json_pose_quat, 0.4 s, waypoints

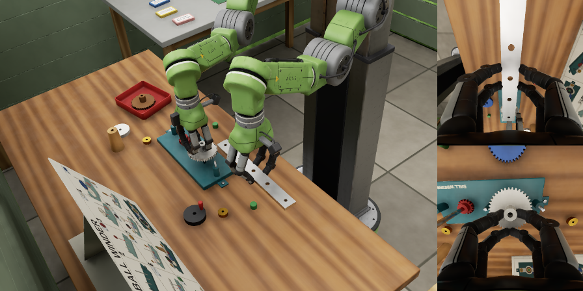R 498 57 935, 0 0 -100, 0 100 0, 15, tips 18 -15 146, 18 16 146, -18 4 143, -18 -7 143. L 477 294 1015, 0 0 -100, 100 0 0, 23, tips 17 20 146, 18 -19 146, -18 -20 146, -18 20 146. Base. Camera 903 921 1780, -36 -65 -67, -83 56 -10
{"right": {"position": [0.498, 0.057, 0.935], "rotation": [0.000, 0.000, 1.000, 0.000], "gripper": 0.015, "thumb": [0.018, -0.015, 0.146], "index": [0.018, 0.016, 0.146], "middle": [-0.018, 0.004, 0.143], "ring": [-0.018, -0.007, 0.143]}, "left": {"position": [0.477, 0.294, 1.015], "rotation": [0.002, 0.707, 0.707, 0.000], "gripper": 0.023, "thumb": [0.017, 0.020, 0.146], "index": [0.018, -0.019, 0.146], "middle": [-0.018, -0.020, 0.146], "ring": [-0.018, 0.020, 0.146]}, "base": [0.000, 0.000, 0.000]}

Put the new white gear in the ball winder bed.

{"right": {"position": [0.498, 0.056, 0.893], "gripper": 0.000, "thumb": [0.018, -0.001, 0.141], "index": [0.018, -0.002, 0.139], "middle": [-0.018, -0.004, 0.139], "ring": [-0.018, 0.002, 0.139]}, "left": {"gripper": 0.008, "thumb": [0.018, -0.005, 0.134], "index": [0.019, 0.016, 0.127], "middle": [-0.017, 0.017, 0.126], "ring": [-0.017, -0.017, 0.125]}}
